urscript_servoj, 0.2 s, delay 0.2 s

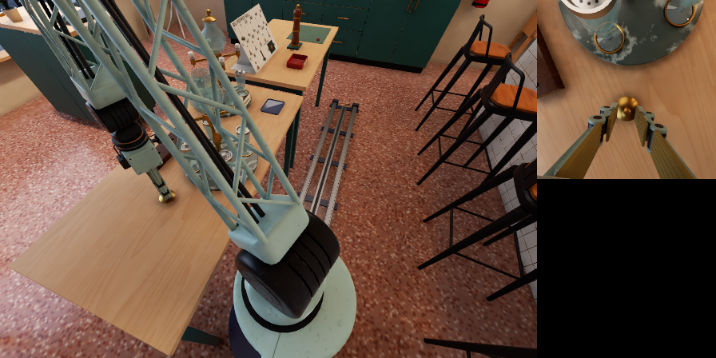R joints 17 34 133 0 13 100, 557 -161 56, 0 0 -100, -89 46 0, 39. Torso joints 54. Base. Camera 9 140 727, 24 -58 -78, -93 -38 0
servoj([0.2970, 0.6003, 2.3206, 0.0065, 0.2203, 1.7437])
rq_move(198)
set_torso([0.054])
set_base([0.000, 0.000, 0.0000])

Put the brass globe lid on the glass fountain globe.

rq_move(238)
set_base([0.000, 0.000, 0.0001])
